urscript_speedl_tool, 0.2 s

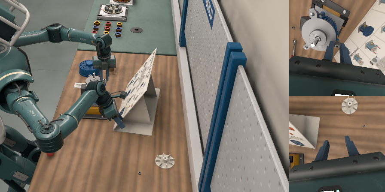R -44 1027 1261, 49 87 11, 22 0 -98, 45. L -144 1022 1594, 0 100 0, 98 0 18, 18. Base. Camera 1211, 3 57 82, 100 -6 0

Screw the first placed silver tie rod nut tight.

speedl(in_tool([0.000, 0.000, 0.000, 0.00, 0.00, 0.00]), a=5) # right
rq_move(152) # right
speedl(in_tool([0.000, 0.000, 0.000, 0.00, 0.00, 0.00]), a=5) # left
rq_move(255) # left
set_base([0.000, 0.000, 0.00])
